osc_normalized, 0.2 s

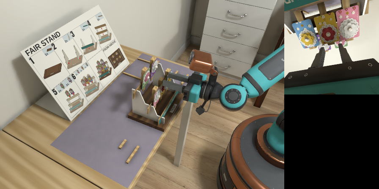R 481 467 153, 96 26 -3, -26 96 1, 40. Base. Camera 99 1033 720, 48 -54 -69, -74 -67 0

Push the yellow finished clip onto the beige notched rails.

[-0.129, -0.032, 0.103, -0.046, 0.203, -0.013, -0.46, 0.000, 0.000, 0.000]
